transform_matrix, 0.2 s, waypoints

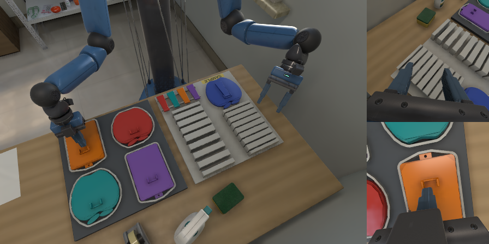R 508 -428 58, 31 5 -95, 14 -99 0, 0. L 613 258 169, 45 -52 -73, -77 -64 -2, 60. Base. Camera 901 -142 741, -47 14 -87, 29 96 0
right matrix: 0.939 0.142 0.314 0.508 0.134 -0.990 0.047 -0.428 0.317 -0.002 -0.948 0.058; gripper: 0.000
left matrix: 0.454 -0.771 0.447 0.613 -0.572 -0.637 -0.516 0.258 0.683 -0.022 -0.730 0.169; gripper: 0.060
base: 0.000 0.000 0.000

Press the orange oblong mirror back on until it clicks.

right matrix: 0.940 0.140 0.311 0.502 0.134 -0.990 0.042 -0.436 0.313 0.002 -0.950 0.040
left matrix: 0.455 -0.770 0.447 0.614 -0.573 -0.637 -0.516 0.258 0.682 -0.021 -0.731 0.168
